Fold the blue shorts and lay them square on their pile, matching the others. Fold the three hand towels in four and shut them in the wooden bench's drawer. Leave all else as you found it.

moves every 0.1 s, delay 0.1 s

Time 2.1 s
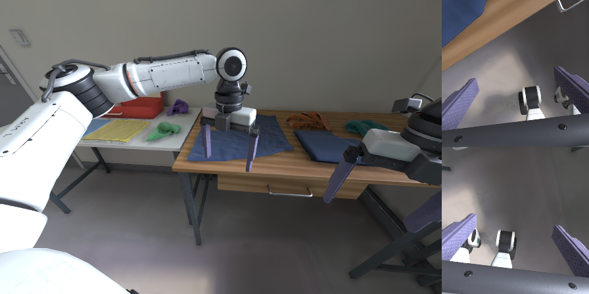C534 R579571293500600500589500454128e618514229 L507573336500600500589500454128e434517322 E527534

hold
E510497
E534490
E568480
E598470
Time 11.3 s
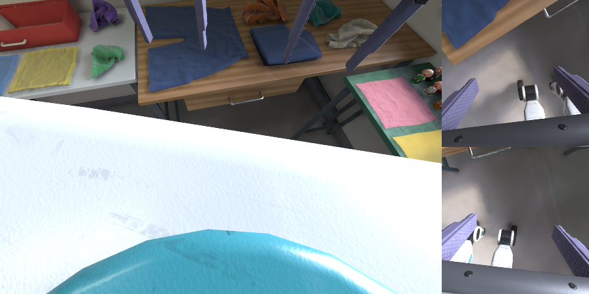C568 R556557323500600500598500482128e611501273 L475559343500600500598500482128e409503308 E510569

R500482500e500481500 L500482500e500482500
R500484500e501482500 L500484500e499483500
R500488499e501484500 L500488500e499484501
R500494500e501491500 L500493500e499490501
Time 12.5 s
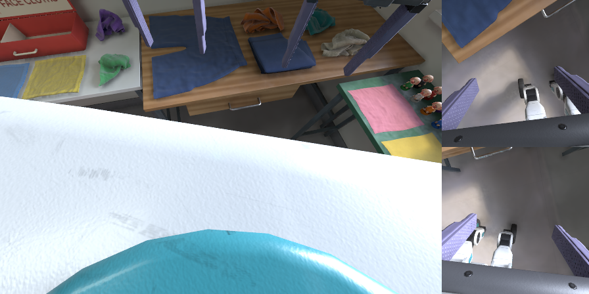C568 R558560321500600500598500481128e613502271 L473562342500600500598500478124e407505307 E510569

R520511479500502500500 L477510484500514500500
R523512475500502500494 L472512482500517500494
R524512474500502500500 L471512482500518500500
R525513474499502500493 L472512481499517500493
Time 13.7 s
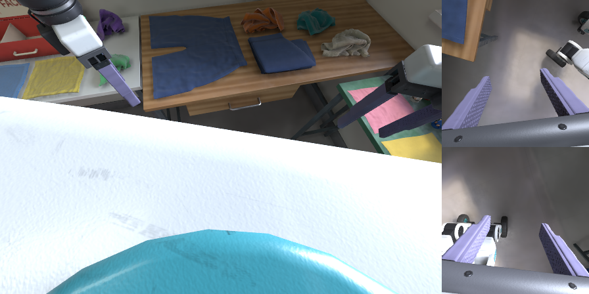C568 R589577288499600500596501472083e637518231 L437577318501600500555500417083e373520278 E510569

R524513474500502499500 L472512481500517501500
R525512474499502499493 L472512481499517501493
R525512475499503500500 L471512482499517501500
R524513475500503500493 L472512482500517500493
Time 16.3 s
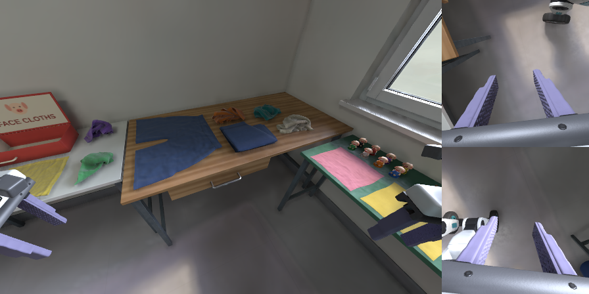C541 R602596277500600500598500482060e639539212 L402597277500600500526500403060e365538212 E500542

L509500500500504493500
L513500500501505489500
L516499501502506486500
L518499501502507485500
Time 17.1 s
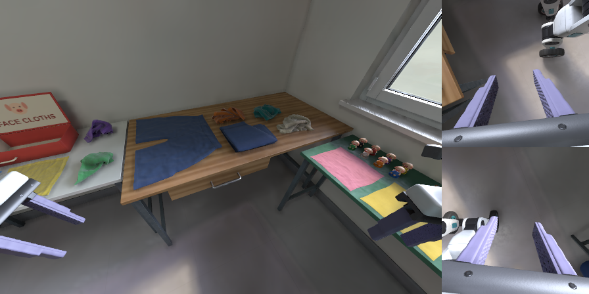C541 R602596277500600500598500482060e639539212 L415596277536593501508498400060e366540206 E500542

L517498500502506486500
L513499500501505489500
L509499499501504492500
hold
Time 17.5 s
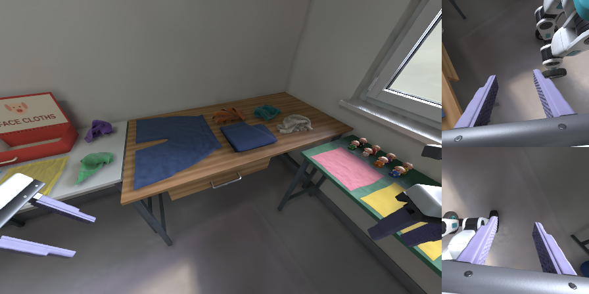C542 R602596277500600500598500482060e639539212 L421595277552585500499500400060e366540205 E500542

L501500500
hold
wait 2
B505500501
B514500504
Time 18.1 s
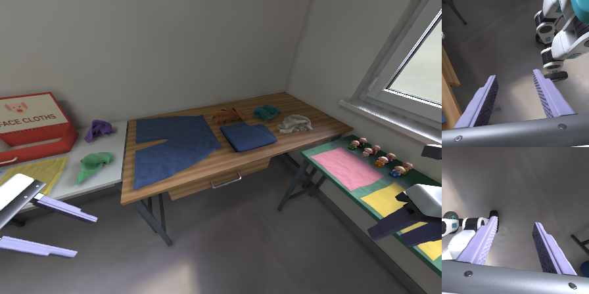C541 R602596277500600500598500482060e639539213 L422595277552585500499500400060e366540206 E500542

B524500507
B533500510
B541501512
B549501514
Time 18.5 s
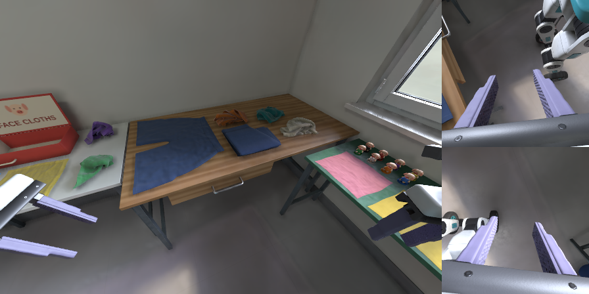C541 R602596277500600500598500482060e639539215 L422595277552585500499500400060e366540207 E500542

B556501516
B561501518
B564501519
L500500500 B566501520
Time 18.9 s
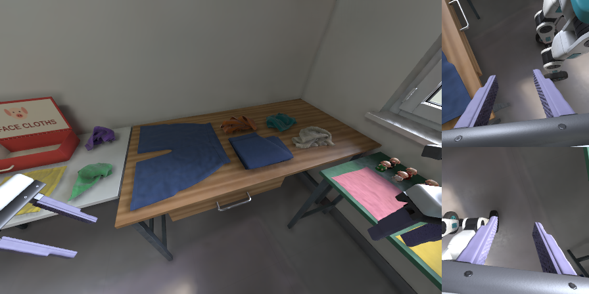C541 R602596277500600500598500482060e639539212 L421595277552585500499500400060e366540205 E500542

B568501520
B568501520
B566501520
B562501519
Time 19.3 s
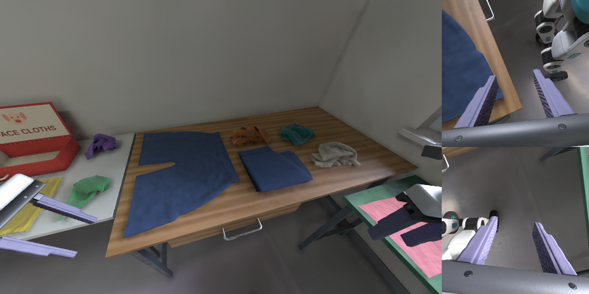C542 R602596277500600500598500482060e639539216 L422595277552585500499500400060e366540207 E500542

L500500499500500499500 B558501517
B552501515
B545501513
B537501511
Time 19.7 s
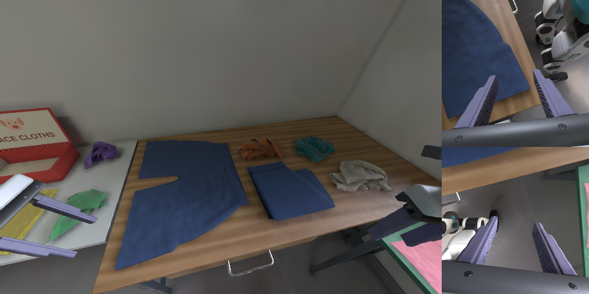C542 R602596276500600500598500482060e639539214 L422595277553585500499500400060e366540206 E500542

B529500509
B520500506
B510500503
hold
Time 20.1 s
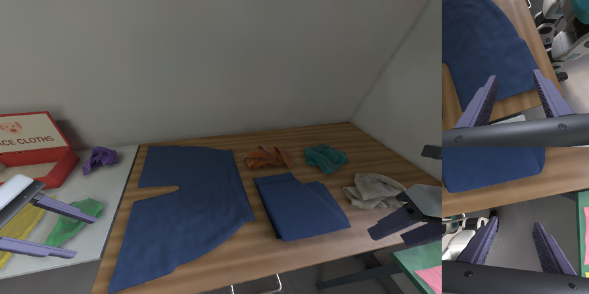C542 R602596276500600500598500482060e639539212 L422595277553585500499500400060e366540205 E500542

hold
hold
hold
hold
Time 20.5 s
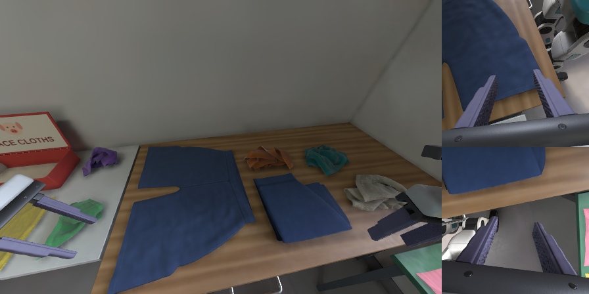C541 R602596277500600500598500482060e639539212 L422595277553585500499500400060e366540205 E500542

E500508
E500523
E500535
E500531
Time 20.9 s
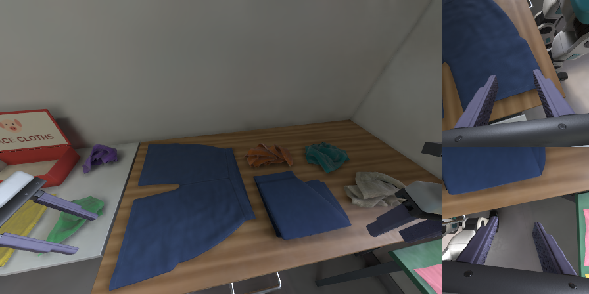C544 R602595277500600500598500482060e639538212 L422594278553585500499500400060e366539206 E500545

hold
hold
hold
hold
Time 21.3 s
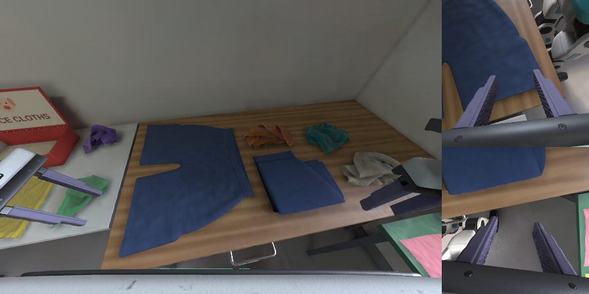C549 R602593279500600500598500482060e639536214 L422592279553585500499500400060e366537207 E500550

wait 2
R493500509501499500500 L499500510500496500500
R485500520503498500497 L498500522500492500500
R478500531504498500500 L497500534501488499500
R473499538505497500500 L496499541501485499497
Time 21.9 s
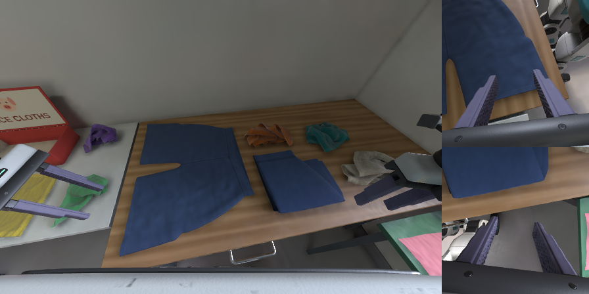C549 R598593284500600503599501484060e640533223 L421592286553585504507500400060e365536211 E500550

R470499540505497500500 L496499543501484499500
R470499541506497500500 L496499544501483500500
R470499541506497500500 L495499544502483500500
R470499540506497501500 L495499544502483499500
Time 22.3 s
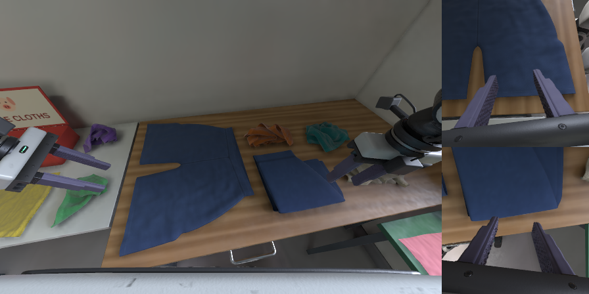C550 R585593302500599510599501489057e637529244 L419592304551584517531501405057e364534221 E500550

R470499540506497501497e486491539 L495499544501483499500
R470499540506497500500e483491539 L495499544501483500497
R470499540506496500500e481492537 L495500544502484500500
R470499541506496500500e480493534 L494500543502484499500
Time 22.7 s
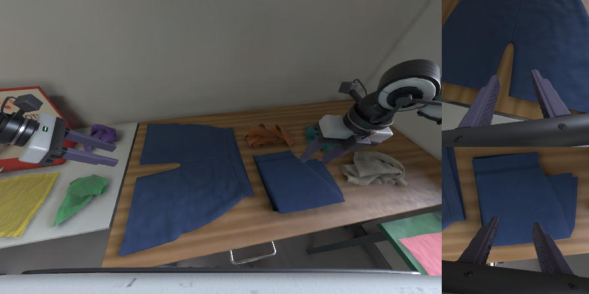C549 R572593320499598518600502493057e629525262 L417592324546583531554502416054e364532232 E500550

R471499541507497500496 L494499543501483499500
R470498540507497501497 L494498543501483500497e506494527
R470498540506497501500 L495498543502483500500e507491527
R471499540506497500500 L494499543502483500500
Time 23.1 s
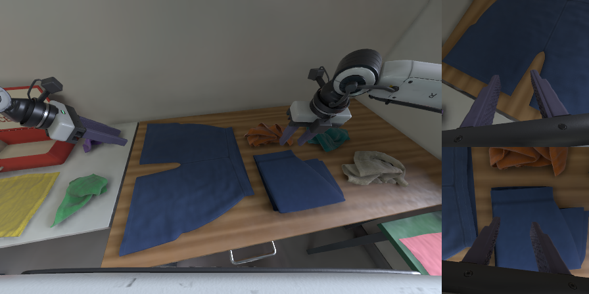C550 R559592337498596526600503499051e619523276 L415591343538582543573502432051e367529244 E500550

R470499540506497500500 L493500543501484499500
R470499541506496500500 L494499543501484499500
R471499541506496500497 L494499542501483500500
R470499540506497501500 L494499542501483500497
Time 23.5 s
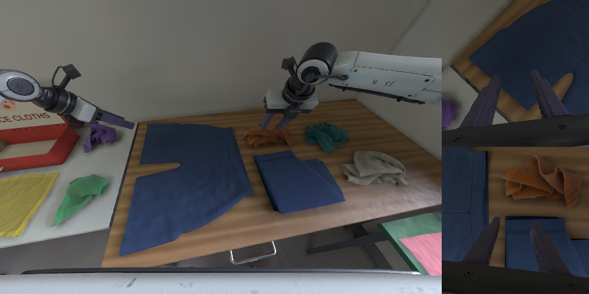C550 R546592355497594534600502504048e606524288 L412591362527581552588501452051e372527258 E500550

R470498540507497500500 L493499542502483500500
R470498540507497500500 L493499542502484500500e520494532
R471499540506497500500 L493499542501484499497e523494532
R471499541506497500500 L493499542501483499500e526496532
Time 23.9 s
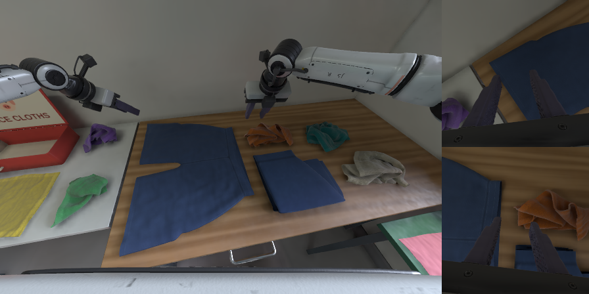C549 R533591373495591541600502508048e590525296 L410590380514580558597501475047e381525272 E500550

R470498541506496500497 L493500541501483500500
R470498540506496500500 L493499542502483500500
R471498540507497500500 L493499542502483500500
R472499540507497500500 L493499540501484500500
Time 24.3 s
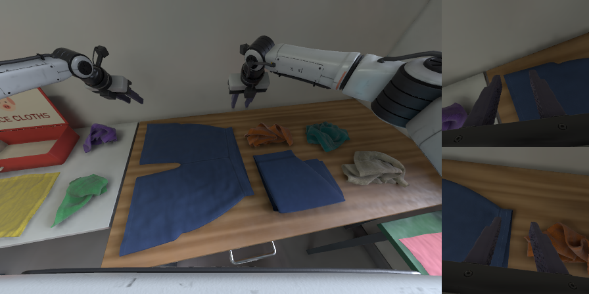C549 R519590390493587548599501514047e570529301 L407590399500579561600500500047e396527286 E500550

R478499532505498500500 L494500531501487500497
R485499522504499500500 L496500521501491500500
R493499511 L497499510
R498499504
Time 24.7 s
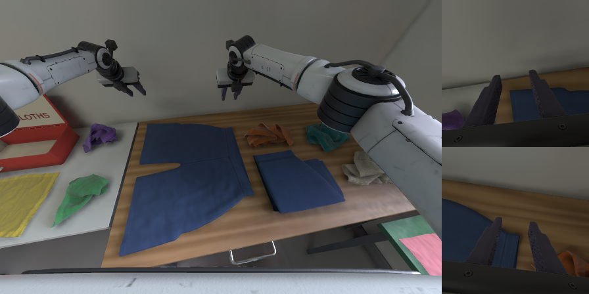C550 R511590402491584553599500517045e554531301 L405590411490579560599499517047e410530295 E500550

hold
hold
L500500501
hold
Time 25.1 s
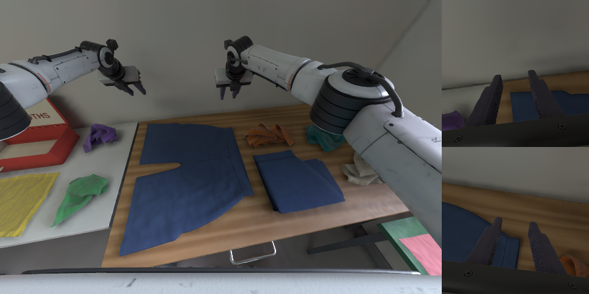C549 R511590402491584554599500517045e553532301 L405590411490579561599500517044e410530295 E500550

hold
hold
L500501499
R500503500 L500504500
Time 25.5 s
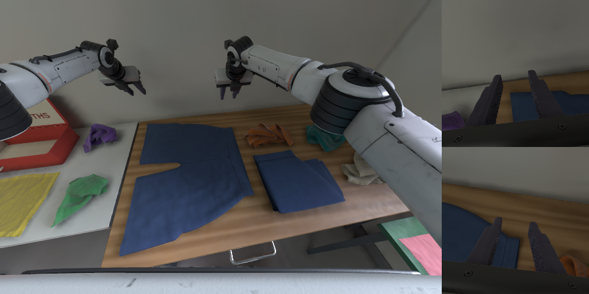C549 R511590402491584554599500517045e553532301 L405590411490579561599500517044e410530295 E500550

R500510500e501509500 L500509500e502507501
R500517500e501517500 L500517500e501515500
R500522500e501523500 L500522500e500522500
R500525501500499500500e501525500 L500525501e500525500
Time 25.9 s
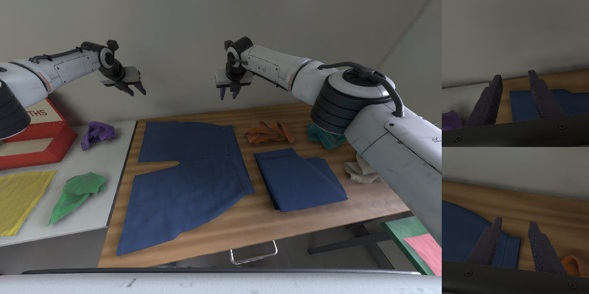C550 R511590402491584554599500517045e554531301 L405590411490579561599500517044e410529295 E500550

R500527500e500524500 L500527500e501524500
R500524500e500522500 L500524500e500522500
R500522500e500522500 L500522500e500522500
R500522500e500522500 L500522500e500523500
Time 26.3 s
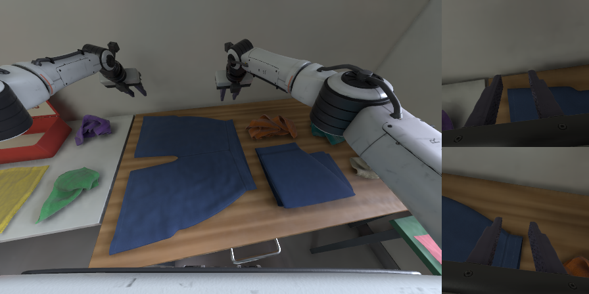C549 R511592402491584553598500517045e554532301 L405591411490579561599500517044e410530295 E500550

R500523500e500523500 L500522500e500523500
R500522500e500522500 L500522500e500522500
R500521500e500521500 L500521500e500521500
R500521500e500521500 L500521500e500521500
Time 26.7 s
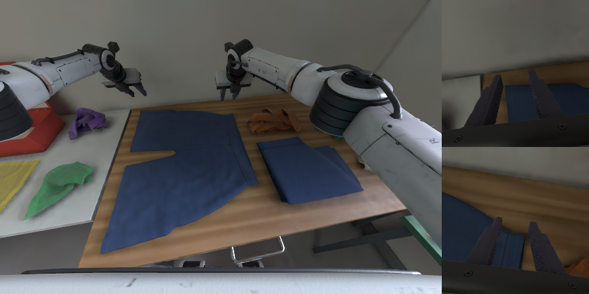C549 R511592402491584554598500517045e554532301 L405592411490579561599500517044e410531295 E500550

R500521500e500521500 L500521500e500521500
R500517500e500519500 L500517500e500519500
R500511500e500514500 L500511500e500514500
Le500507501
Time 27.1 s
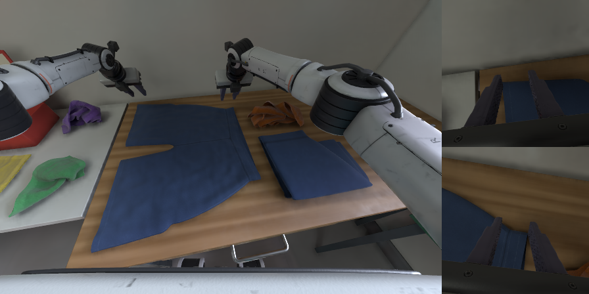C550 R511590402491584553598500517045e554531301 L405590411490579561599500517044e410530295 E500550

hold
hold
hold
hold
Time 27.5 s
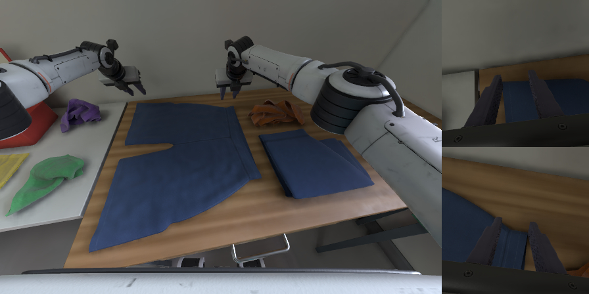C550 R511590402491584553598500517045e554531301 L405590411490579561599500517044e410530295 E500550

R500506499 L501506499
R500512498 L501512498
R501518497 L500518498
R501521497 L500521498500499500500
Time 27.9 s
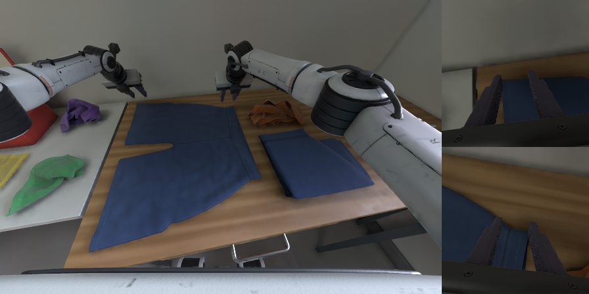C549 R511596402491584553598500517045e555533301 L405596410490579561599500517044e410532295 E500550

R500518497500500501500 L501518498
R500512498 L501513499
R501509499 L500509499
R500508500 L500507500
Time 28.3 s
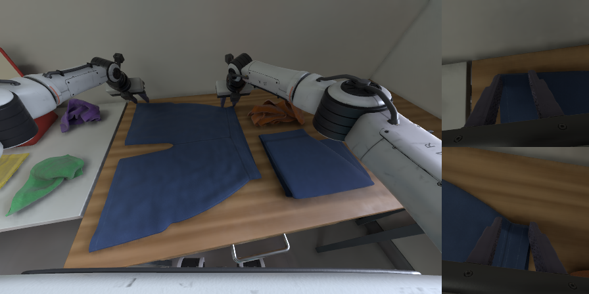C549 R511601401490584554598501517045e557536301 L405601410489579561598500518044e410535295 E500550

R500507500 L500507500
R500506500 L500507500
R500504500
hold
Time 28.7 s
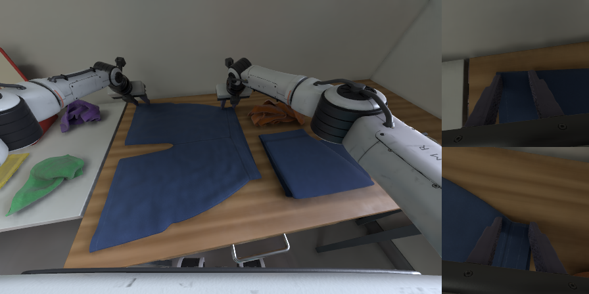C549 R511603401490584554598500517045e556538301 L405603410489579561598500518044e410536295 E500550

L500500500
hold
R500501500
R500503500 L500502500
R500504500 L500504500
R500503500 L500504500
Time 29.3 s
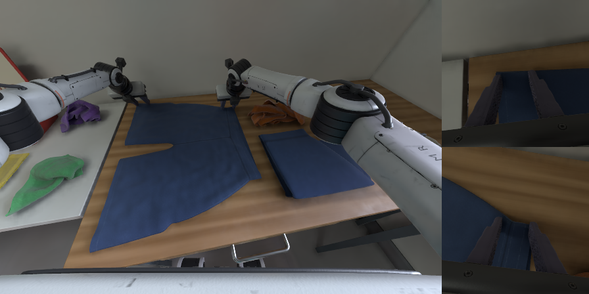C549 R511604401490584553598501517045e556538301 L405604410489579561598500518044e410537295 E500550

hold
R500500500500501500497
R500500500500501500509
R500500500500500500500
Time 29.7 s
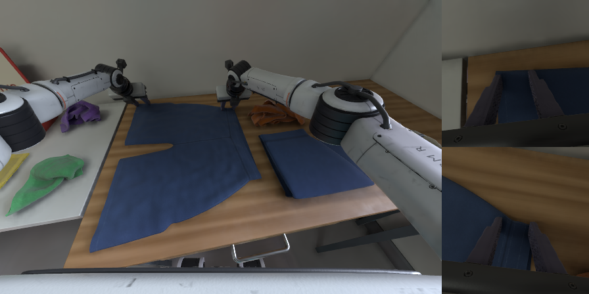C549 R511605401491584554599500517045e556538301 L405604410489579561598500518044e410537295 E500550

hold
hold
hold
hold
R500502500 L500502500
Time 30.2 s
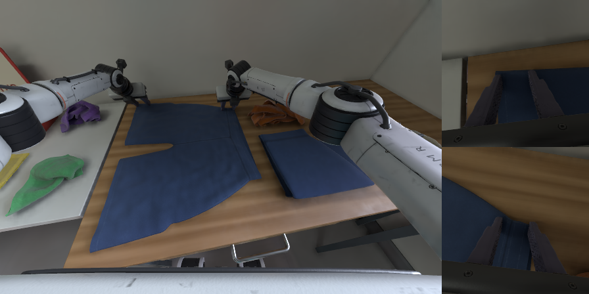C549 R511605401490584554599500517044e556538301 L405605410489579561598500518044e410537295 E500550

R500505500 L500504500
L500504500
hold
hold
hold
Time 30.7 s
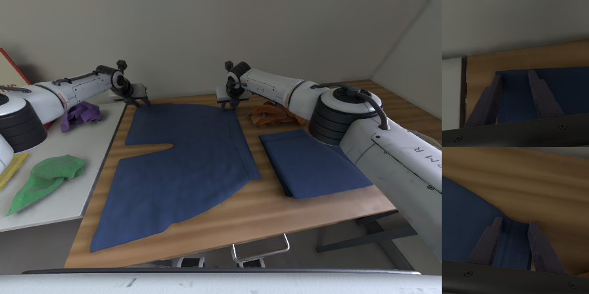C549 R511605401491584554599500517044e555539301 L405605410489579561598500518044e411538295 E500550

R500502500500500500495 L500502500499500500495
hold
hold
L500502500500500500500
hold
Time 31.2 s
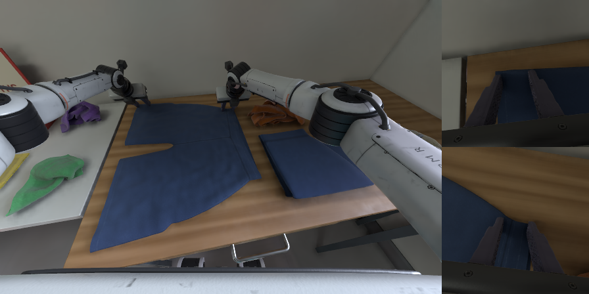C549 R511605401491584554599500517039e556539301 L405605410489579560598500518039e411538296 E500550

hold
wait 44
R499502500499500500495 L501502500500500500495
L502502501
R497502499500500500490 L502502501500500500490
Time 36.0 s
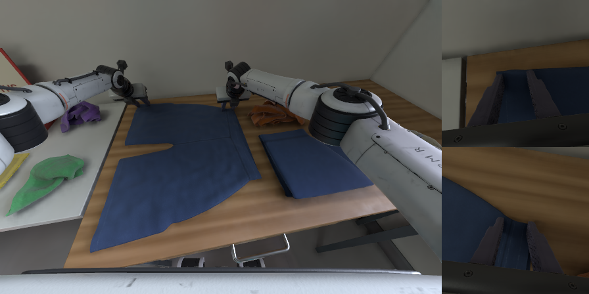C549 R511605401491584554599500517039e555539301 L405605410489579561598500518038e411538295 E500550

L502502500
R497502499500500500495 L502502500499500500495
R496502499 L503502501
R496502499499500500494 L503502501500500500495
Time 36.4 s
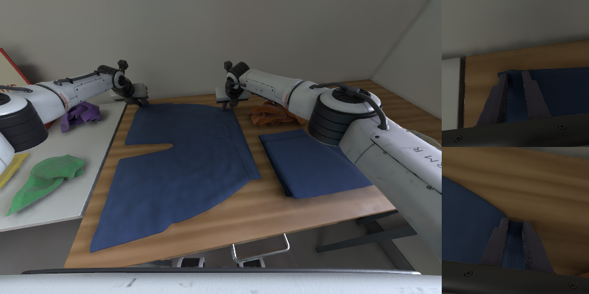C549 R510605401491584554599500516025e555539301 L406605410489579560598500518024e412538296 E500550

R497502499 L503502500
R497502499500499501495 L502502500500500500494
R496502500 L503502501
R497502500499500500495 L502502501499500499495
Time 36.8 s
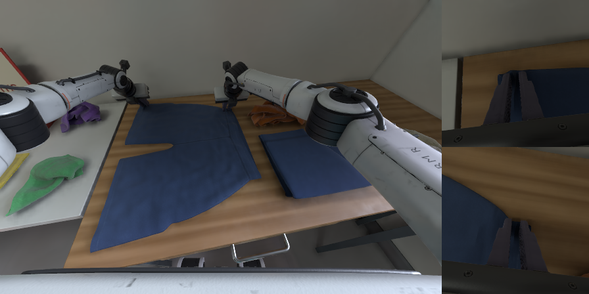C549 R509605401490583554599500517014e554539301 L407605410489579561598500518014e412538296 E500550

R496502499 L503502500
R497502499500500500495 L503502500500500500495
R497502499 L503502501
R497503500 L502502501
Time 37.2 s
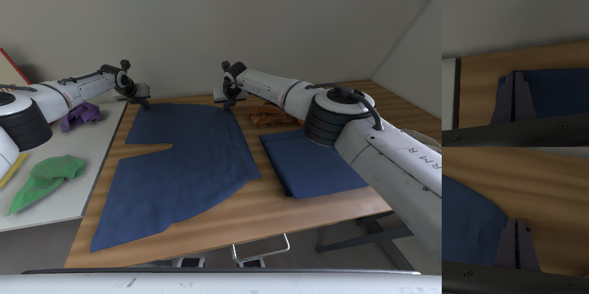C549 R508605401491584554599500517003e553539301 L408605411489579561598500518002e413538296 E500550

L502502500
R498503499 L502502500
hold
hold
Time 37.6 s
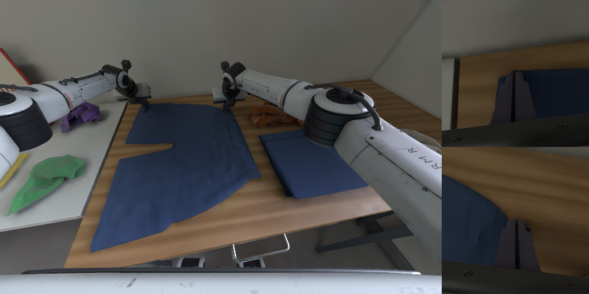C549 R507605401491583554599500517003e553539301 L409605411489579561598500518002e413538296 E500550

hold
R499498498 L501496497
R499493495 L502488493
R500487493499500500500 L501479490500501500500
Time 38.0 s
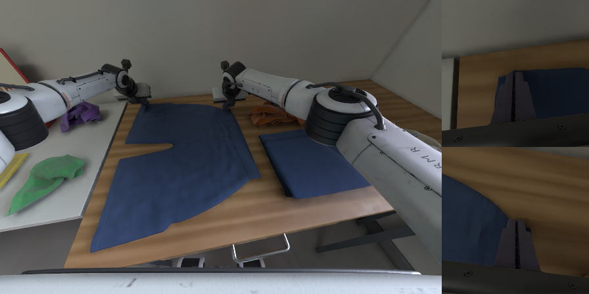C550 R507604399491584554599500517003e555538301 L409603409489579560598500518002e410535295 E500550

R502483492 L502474487
R502483490499499500500 L502473485e480475488
R503484489 L503474483e482476489
R502484489 L503475482e483478487
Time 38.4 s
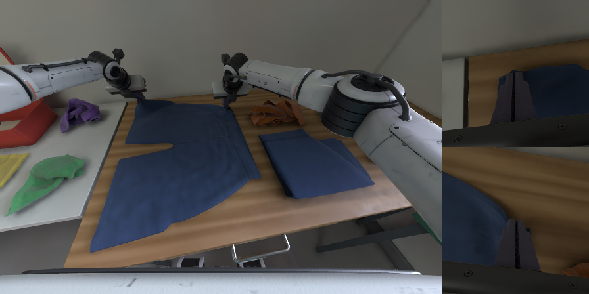C550 R508597395490584553598500517003e562532301 L410592403489579561599500517002e400525290 E500550

R502485489 L503476481
R502486489 L503477481
R502487489 L504477481
R502487488 L504478480
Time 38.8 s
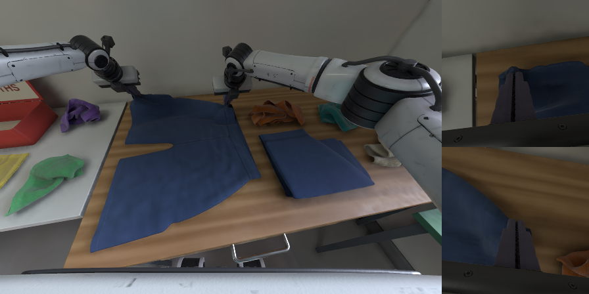C550 R509590390490584553598500517003e568528301 L412581394489579561599500517002e393518283 E500550

R502487488 L504478480
R503487488 L504478480
R502487487 L504478479
R503488487 L503479479
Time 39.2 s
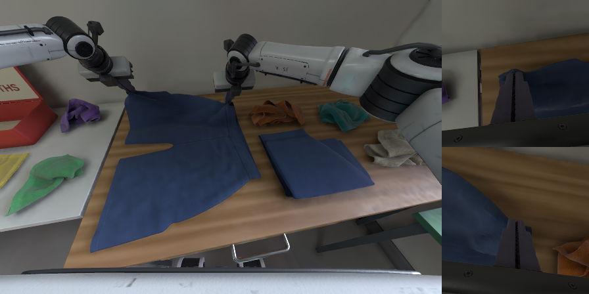C550 R510585385490584553598500518003e573524300 L413572385489579561599500517002e388514277 E500550

R502488487 L503479479
R502488487 L504480478e491489485
R502488487 L504480477
R503488486501500500500 L504480477
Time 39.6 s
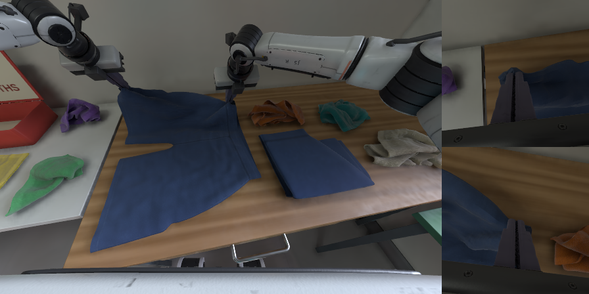C549 R511579379490584553598500518003e578520299 L415563376489579561599500517002e383510270 E500550

R503489486502500500500 L504481478500500500500
R503489486502500500500 L504481477501500500500
R502490486502500501500 L505481477
R502489486502500501500 L504482476501500500500
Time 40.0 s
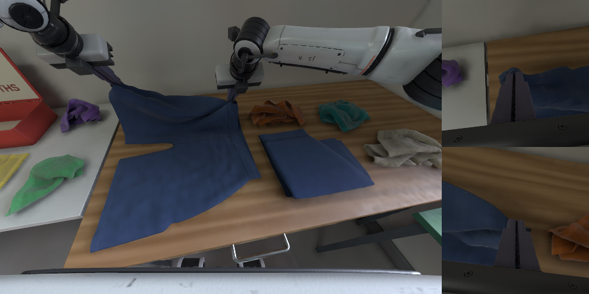C549 R512575373490582556598500518003e583517297 L417554366490578562599500517002e379508264 E500550

R503489485502500500500 L504483476501500500500
R503490485502500500500 L504483476501500500500e494495485
R503490485502500500500 L505482476501500500500
R503491485502500500500 L505483475501500501500
